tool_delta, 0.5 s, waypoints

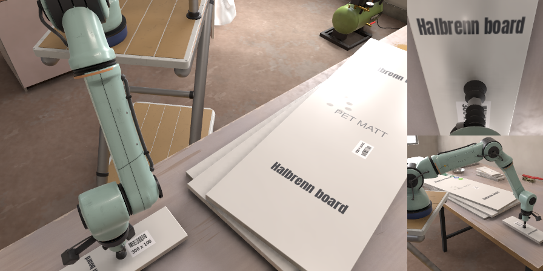R -185 755 339, 0 100 0, -76 0 65, 0. Camera 786, 0 73 68, 100 0 0

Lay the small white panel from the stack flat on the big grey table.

R500500515500500500500
